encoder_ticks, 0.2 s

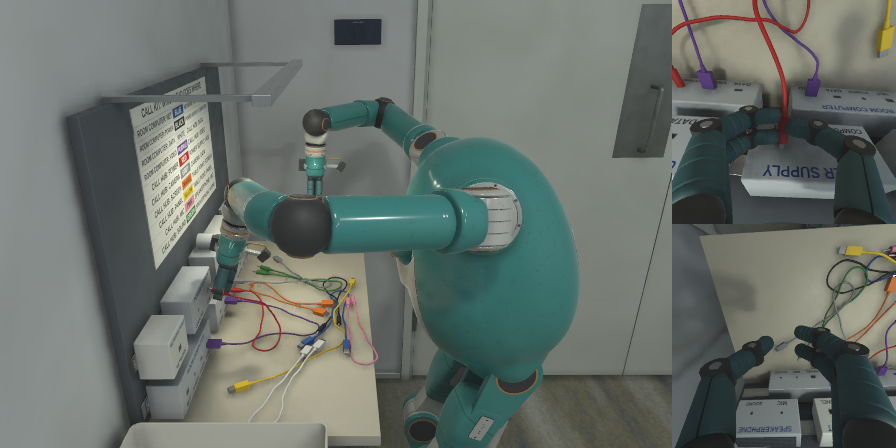R joints 71 94 -44 128 101 -91 -36, 361 -313 183, 4 0 -100, 0 100 0, 23, tips 0 -20 146, 12 19 146, -12 19 147. L joints 103 51 -83 98 81 -75 -17, 548 98 130, 29 0 -96, -2 100 0, 4, tips 0 10 128, 12 -11 130, -12 -12 128. Torso joints 460. Base. Camera 284 1058 682, 1 -93 -38, -100 -1 -1
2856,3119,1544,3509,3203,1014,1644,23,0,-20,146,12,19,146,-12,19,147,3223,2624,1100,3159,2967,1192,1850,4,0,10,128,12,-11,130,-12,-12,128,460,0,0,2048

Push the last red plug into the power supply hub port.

2857,3115,1542,3504,3201,1013,1642,22,0,-21,146,12,19,146,-12,19,147,3222,2614,1102,3129,2969,1195,1829,0,0,-8,115,12,8,119,-12,2,120,461,0,0,2048
